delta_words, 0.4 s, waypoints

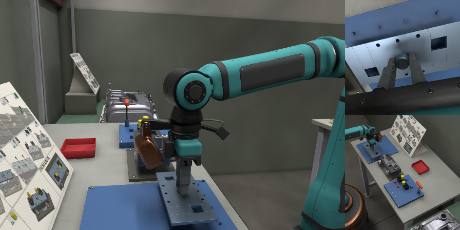R 33 302 571, 0 100 0, 20 0 -98, 25. Camera 1241, 1 23 97, 100 -3 0

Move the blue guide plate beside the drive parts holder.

R down 27 close 25
